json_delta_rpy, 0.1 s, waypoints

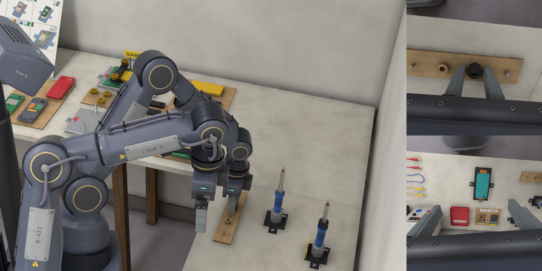R 375 49 1163, 0 0 -100, 0 100 0, 110. L 430 405 829, 0 0 -100, 15 99 0, 30. Base. Camera 452 -968 2181, -7 78 -63, 99 12 4

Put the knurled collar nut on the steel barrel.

{"right": {"position": {"x": 0.0, "y": -0.1, "z": 0.1}, "rotation": {"roll": 0.1, "pitch": -0.1, "yaw": 0.0}}, "left": {"position": {"x": 0.3, "y": 0.6, "z": 0.9}, "rotation": {"roll": 0.1, "pitch": 0.1, "yaw": 0.0}, "grip": 0.00}, "base": {"forward": -0.4, "left": 0.0, "turn_left": 0.0}}
